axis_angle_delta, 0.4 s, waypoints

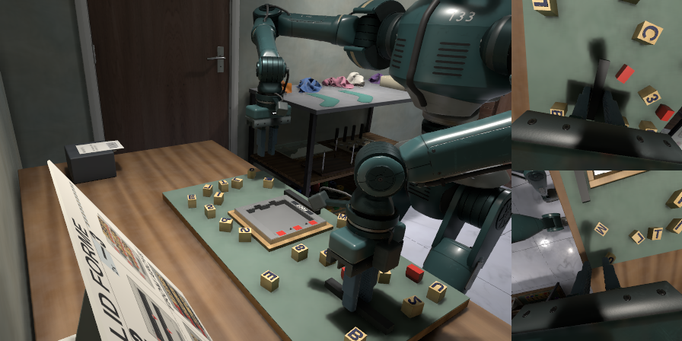R 370 -238 102, 1 -1 -100, 100 2 1, 21. L 502 235 41, 0 1 -100, -100 -7 0, 25. Base. Camera 868 521 423, -48 -79 -39, -86 51 4

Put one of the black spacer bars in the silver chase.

right position: 0.0 0.0 0.0; rotation: 0.54 -0.44 0.72 0.1
left position: 0.0 0.0 -0.1; rotation: 0.15 -0.37 0.92 0.1; gripper: 0.8
